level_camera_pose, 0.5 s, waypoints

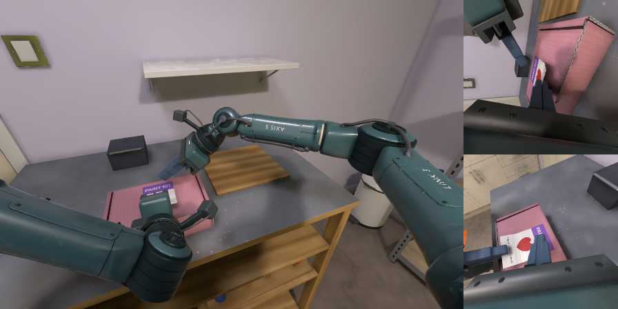R -168 303 408, -77 62 -13, -17 0 99, 0. L -157 325 318, -34 40 85, 15 92 -37, 0. Base. Head -21 31. Camera 415, 0 51 86, 100 0 0
R458576352423562487483500599000 L461581329466540585515592463000 B500500500 E500500

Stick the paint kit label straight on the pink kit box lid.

R452583350422562487483500599000 L461582329466540585515592463000
